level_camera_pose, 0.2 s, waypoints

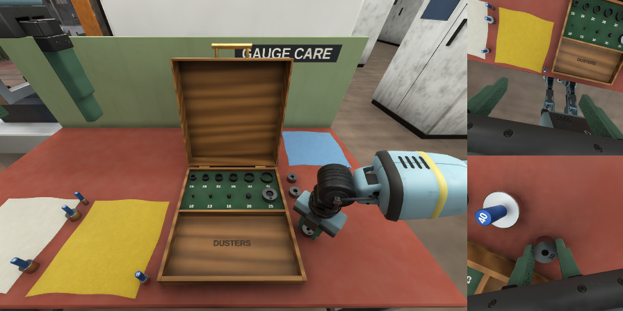R 219 501 238, 0 100 0, 70 0 -71, 32. L -231 94 191, 0 100 0, 100 0 0, 110. Base. Head 0 41. Camera 518, 0 66 75, 100 0 0
R555625309500600500570500429032 L442524298500600500600500500110 B500500500 E500500

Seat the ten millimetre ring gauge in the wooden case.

R555621309500600500570500429000
